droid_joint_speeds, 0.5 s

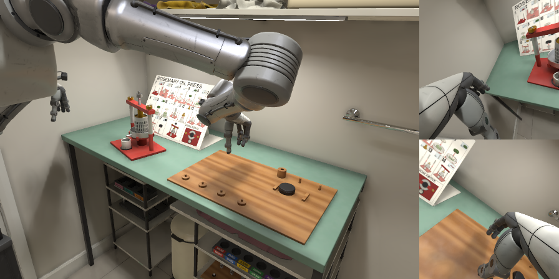R joints 21 77 -57 118 19 -53 84, 542 -426 974, 0 1 -100, 97 -22 0, 68, tips 12 9 134, 25 93 136, 7 93 135, -11 43 71. L joints -6 13 -36 144 -30 -115 55, 370 236 1032, 0 0 -100, -82 -57 0, 104, tips 9 10 133, 25 -112 135, 6 -113 135, -11 -113 131. Torso joints 903. Base. Camera -316 -718 1370, 84 38 -38, 43 -90 3

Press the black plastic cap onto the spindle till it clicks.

[-0.21, 0.13, 0.04, -0.46, -0.01, 0.55, 0.04, 0.34, 0.000, 0.000, 0.000, 0.000, 0.000, 0.000, 0.000, 0.000, 0.000, 0.000, 0.000, 0.000, -0.01, 0.00, 0.00, -0.01, 0.00, 0.01, 0.01, 0.00, 0.000, 0.000, 0.000, 0.000, 0.000, 0.000, 0.000, 0.000, 0.000, 0.000, 0.000, 0.000, 0.003, 0.000, 0.000, 0.000]
